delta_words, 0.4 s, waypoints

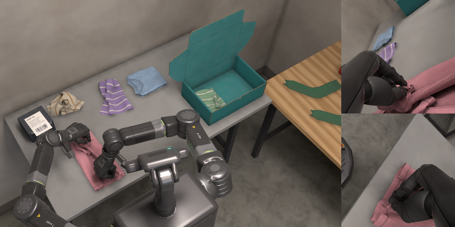R -195 1526 814, 27 94 19, -77 33 -54, 0, tips 14 42 123, 22 48 125, 5 50 125, -13 47 122, -27 49 109. L -316 1502 969, 20 96 22, -64 29 -71, 0, tips 16 -40 125, 22 -53 126, 2 -49 125, -13 -47 121, -28 -49 109. Base. Camera 1560, 3 80 60, 100 -3 0

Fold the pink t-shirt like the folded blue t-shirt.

R right 7 up 5 away 4 tipnear 1 tipleft 2t508539475i496475485m500486492r500501500 L right 24 up 12 away 18 tipnear 5 ccw 2 tipleft 4t506454470i495530484m503511492r500499500l500500500 B500500500
